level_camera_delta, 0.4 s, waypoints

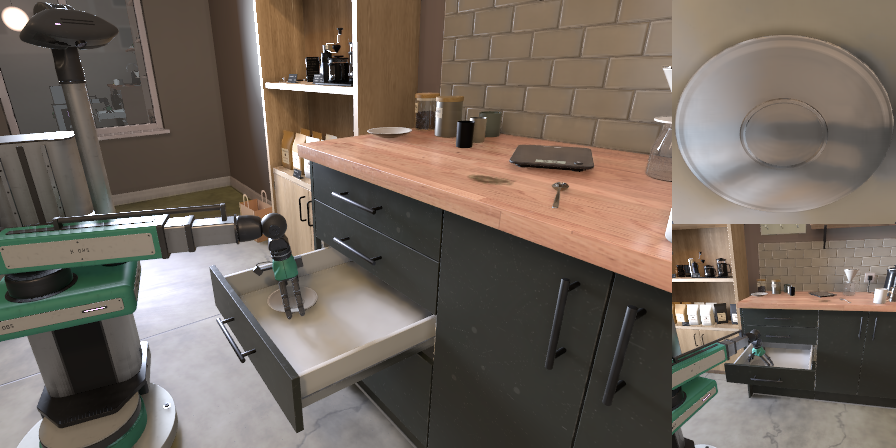R -148 660 1072, 16 99 3, -17 0 98, 126, tips 18 -95 132, 18 94 133, -18 95 133, -18 -95 133. Camera 1149, -1 36 93, 100 3 0

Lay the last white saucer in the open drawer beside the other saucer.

R500407500t500500500i500501500m500500500r500500500
